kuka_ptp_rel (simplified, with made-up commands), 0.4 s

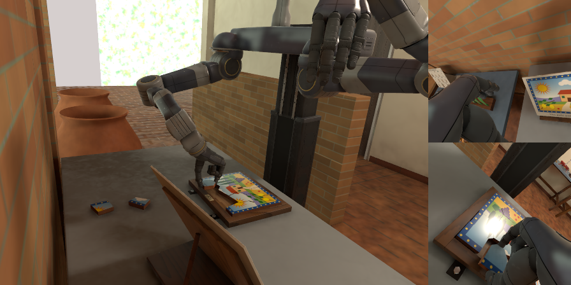R joints 9 71 -98 82 109 -88 -105, 301 10 51, 0 0 -100, -100 7 0, 26, tips 15 18 124, 14 73 126, 6 45 63, -10 42 56, -22 41 51. L joints 81 103 -43 98 81 -109 44, 402 411 442, 0 0 -100, -87 -50 0, 96, tips 15 12 123, 21 -106 124, 4 -106 125, -13 -107 122, -28 -104 102. Torso joints 581. Base. Camera 829 689 475, -59 -74 -32, -79 61 6

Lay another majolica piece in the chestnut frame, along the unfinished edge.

R: PTP_REL {A1 0.50, A2 -0.14, A3 -0.17, A4 0.20, A5 -0.20, A6 -0.05, A7 -0.24}
R: GRIP(11.0)
